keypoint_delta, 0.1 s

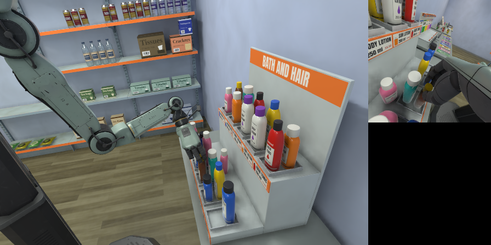R 9 589 694, 26 96 3, 14 0 -99, 23, tips 20 35 148, 31 77 150, 8 76 150, -13 48 80. Base. Camera 748, -6 50 86, 99 12 0

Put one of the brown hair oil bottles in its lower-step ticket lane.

R499504500503500481498500519t500503500i500493500m500498500r500500500 B500500500
